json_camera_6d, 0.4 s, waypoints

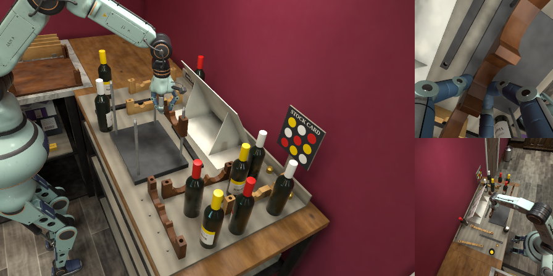R -170 -109 1152, -6 78 62, -86 28 -43, 12, tips 0 -24 146, 6 7 143, -4 7 143. Base. Camera 868, 11 -75 -65
{"arm": {"position": [-0.170, -0.109, 1.152], "rotation": [0.505, 0.562, -0.655, -0.861, 0.277, -0.427], "gripper": 0.012, "thumb": [0.000, -0.024, 0.146], "index": [0.006, 0.007, 0.143], "middle": [-0.004, 0.007, 0.143]}, "base": [0.000, 0.000, 0.000]}

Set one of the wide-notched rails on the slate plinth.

{"arm": {"position": [-0.180, -0.041, 1.211], "rotation": [0.513, 0.566, -0.645, -0.857, 0.289, -0.428], "gripper": 0.026, "thumb": [0.000, 0.009, 0.126], "index": [-0.023, -0.013, 0.114], "middle": [0.024, -0.014, 0.113]}, "base": [0.000, 0.000, -0.001]}
